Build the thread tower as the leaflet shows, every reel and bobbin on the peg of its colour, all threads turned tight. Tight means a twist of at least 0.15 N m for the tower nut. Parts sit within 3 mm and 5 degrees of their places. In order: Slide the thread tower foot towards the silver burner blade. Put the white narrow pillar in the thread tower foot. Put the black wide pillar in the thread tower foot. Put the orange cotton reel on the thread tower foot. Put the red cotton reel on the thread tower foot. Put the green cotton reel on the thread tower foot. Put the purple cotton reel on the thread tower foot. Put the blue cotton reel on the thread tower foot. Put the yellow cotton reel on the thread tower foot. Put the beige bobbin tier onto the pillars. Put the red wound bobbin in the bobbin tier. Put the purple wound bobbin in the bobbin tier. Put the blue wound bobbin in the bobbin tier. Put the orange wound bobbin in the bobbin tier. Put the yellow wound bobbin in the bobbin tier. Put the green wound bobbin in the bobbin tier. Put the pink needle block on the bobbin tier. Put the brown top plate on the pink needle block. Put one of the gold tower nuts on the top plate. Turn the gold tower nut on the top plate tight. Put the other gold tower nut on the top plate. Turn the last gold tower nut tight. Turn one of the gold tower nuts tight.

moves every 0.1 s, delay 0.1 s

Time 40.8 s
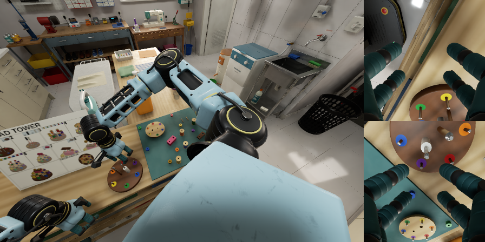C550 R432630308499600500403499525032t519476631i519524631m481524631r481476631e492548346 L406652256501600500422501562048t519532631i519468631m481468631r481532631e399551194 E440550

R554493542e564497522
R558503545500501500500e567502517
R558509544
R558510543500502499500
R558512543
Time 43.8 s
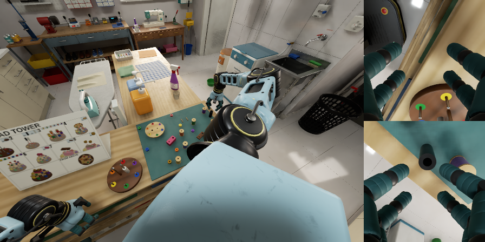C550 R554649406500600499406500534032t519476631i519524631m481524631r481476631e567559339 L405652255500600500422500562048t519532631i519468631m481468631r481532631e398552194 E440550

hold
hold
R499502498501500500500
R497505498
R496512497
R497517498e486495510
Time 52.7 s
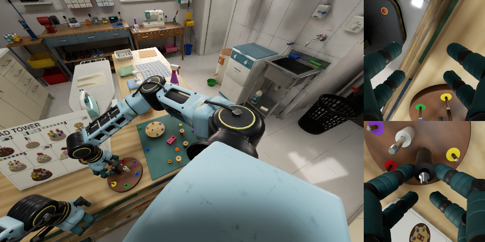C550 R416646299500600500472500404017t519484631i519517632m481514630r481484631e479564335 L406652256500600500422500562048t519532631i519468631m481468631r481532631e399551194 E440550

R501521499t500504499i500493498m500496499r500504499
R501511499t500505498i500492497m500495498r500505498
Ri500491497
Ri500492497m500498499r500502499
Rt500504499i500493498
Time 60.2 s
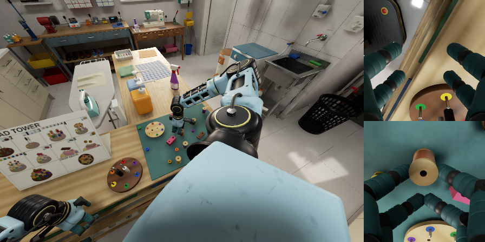C550 R494658363500600501472501404022t519480630i519519630m481506626r481494626e553556348 L405652256500600500422500562048t519532631i519468631m481468631r481532631e398552194 E440550

Rt500510497i500485495m500498500r500501500
Rt500508498i500486496m500500501r500500501
Rt500507498i500488496m500501500r500499500
Ri500489497m500502501r500498501
Rt500506499i500490497m500503501r500497501
R500499498t500505499i500491497m500504501r500496501
Ri500492498
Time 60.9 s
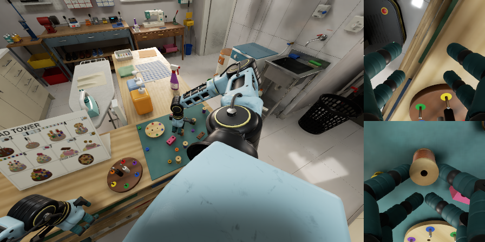C550 R494658363500600501472501404023t519480631i519520631m481509628r481491628e553556348 L405652256500600500422500562048t519532631i519468631m481468631r481532631e398552194 E440550

Rt500505499m500503501r500497501
R500499498i500493498
Ri500491497m500499500r500500501
Rm500499500
Ri500492498m500500499
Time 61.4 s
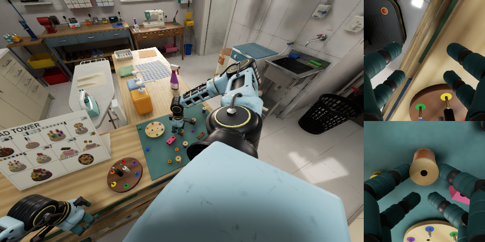C550 R494658363500600501472501404024t519480631i519520631m481511629r481488629e553556348 L405652256500600500422500562048t519532631i519468631m481468631r481532631e398552194 E440550

R500497498i500493498m500502500r500499500
R500488498t500504499i500495499m500503501r500497500
R497477497t500503499m500503501
R486464491
R473457483500501500500t500505499i500492498m500499500r500501500
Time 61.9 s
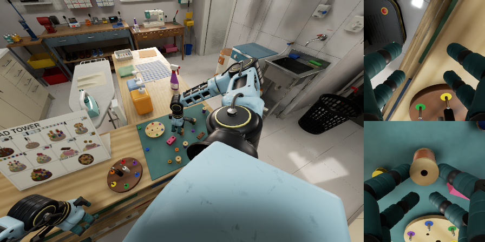C550 R493654363500600501472501404024t519480631i519520631m481513629r481486629e554556348 L405652256500600500422501562048t519532631i519468631m481468631r481532631e398552194 E440550

R458463474t500506498i500490497m500497499r500503499
R447474468t500507497i500488496m500495498r500505498
R440487464t500506498i500489497m500497499e450505518
R437495463i500490497r500501500e440503517
R437499463500501500500i500488496m500499500r500501500e436504513
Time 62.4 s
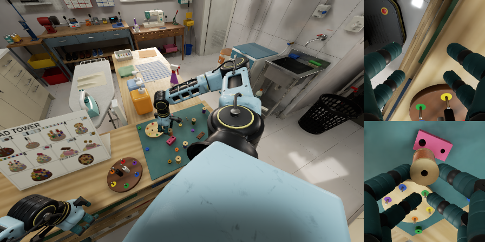C550 R474643352501600500471501404023t519480630i519520631m481510628r481490628e546556351 L405652256500600500422500562048t519532631i519468631m481468631r481532631e398551194 E440550

R438500463t500506498e435505508
R438500462i500489496e432507502
R437501461500501501500i500490497e433506497
R437501461m500501500r500499500
R438501460
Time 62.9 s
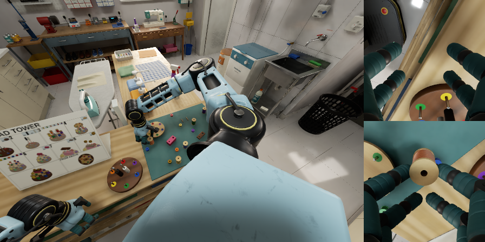C550 R449643337501600501470501405023t519480630i519520631m481509628r481490628e519558354 L406651256500600500422500562048t519532631i519468631m481468631r481532631e398551194 E440550

R438501460t500506499
R439501459500501501500i500489497m500499500r500501500
R440502458t500507498i500488496
R441501457e442508464
R444502454t500506498i500491497m500501500r500499500e445507459
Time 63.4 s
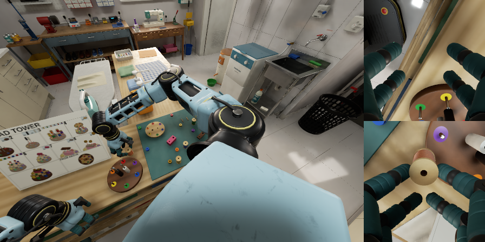C550 R423644321501600501469501405023t519480631i519519631m481509628r481490628e493562346 L406651256500600500422500562048t519532631i519468631m481468631r481532631e398551194 E440550

R447501453500501501500t500505499i500492498m500502501r500498501
R457501457t500504499i500493498m500503501r500497501
R469501465
R483501478i500493498m500502501r500498501
hold
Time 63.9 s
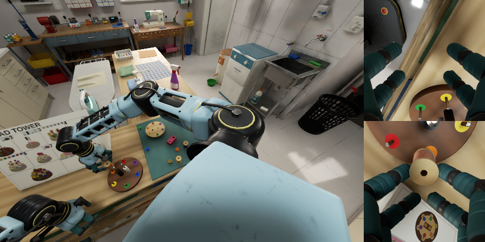C550 R405645304502600501468501405024t519480631i519520631m481512629r481488629e474565329 L406652256501600500422500562048t519532631i519468631m481468631r481532631e399551194 E440550

Ri500492498
Ri500493498
R502499500500500501500
hold
hold
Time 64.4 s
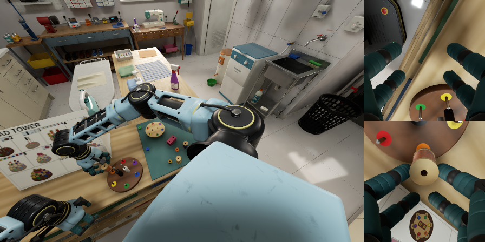C550 R404645302501600501468501405024t519480631i519520631m481512629r481487629e472566326 L406651256500600500422500562048t519532631i519468631m481468631r481532631e399551194 E440550

Ri500494498m500501500r500499500
R501502501t500504499
R502506502499500501500
R502510502i500492498
R502511501t500505498i500491497m500498499r500502499
R502514500t500506498i500490497m500497499r500503499
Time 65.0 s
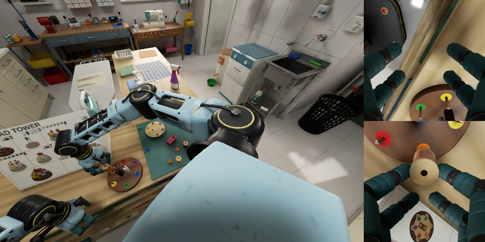C550 R404647303500600500468500405024t519480631i519520631m481513629r481486629e473567327 L406651256501600500422500562048t519532631i519468631m481468631r481532631e399551194 E440550

R502518500t500507498i500489497m500496499r500504499
R502520500t500508498i500488496m500496498r500504498
R501518500m500497499
R501513500t500507499i500489497m500499500r500501500
R501507500t500506499i500490497m500501501r500499501
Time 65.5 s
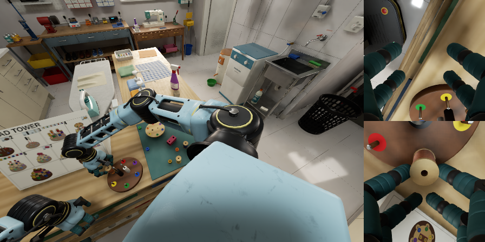C550 R404654303500600500468500405023t519481631i519520631m481509628r481490628e472571325 L406651256500600500422500562048t519532631i519468631m481468631r481532631e399551194 E440550

Rt500505498i500491497m500502501r500498501
R502500499t500504498i500493498m500504501r500496501
Rt500503499i500494499m500505502r500495502
Ri500495499
Rt500506499i500491498m500499500r500501500
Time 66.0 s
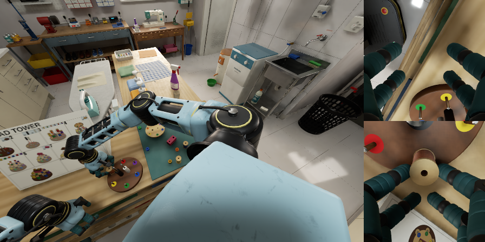C550 R404656303500600500468500405024t519480631i519520631m481512629r481487629e472572324 L406651256501600500422500562048t519532631i519468631m481468631r481532631e399551194 E440550

Ri500490497m500497499r500503499
R502499500i500491498m500498499r500503499
R502500501t500504499i500493498m500501500r500499500
Rt500503499i500494498m500503501r500497501
Rt500502499i500495498m500504501r500496501
Ri500496499r500496501
hold
Rt500505499i500491498m500498499r500502499
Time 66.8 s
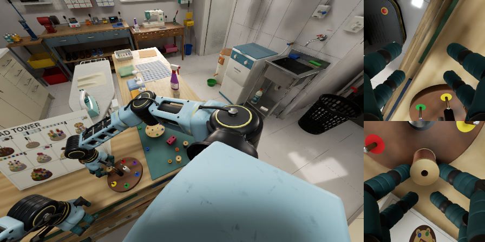C550 R404656303500600500468500405024t519480631i519521631m481515630r481484630e473572325 L406651256501600500422500562048t519532631i519468631m481468631r481532631e399551194 E440550

Ri500492498m500496499r500504499
Rt500501500i500497500m500499500r500502500
Rt500498500i500502500m500502501r500498501
Rt500496500i500504500m500506501r500494501
Rt500495500i500505500m500507501r500492501
Rt500494500i500506500m500511501r500490501
R502497499t500496500i500504499r500492500
R502488499m500507500r500494500
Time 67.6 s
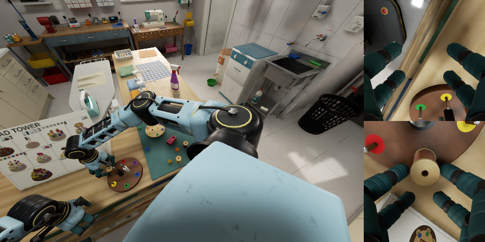C550 R404656303500600500468500405034t519475631i519525632m481520631r481479631e473572324 L406651256501600500422500562048t519532631i519468631m481468631r481532631e399551194 E440550

R503475501m500504500e500485508
R509460507
R519451515
R533457527500501499500i500499500
R545469538
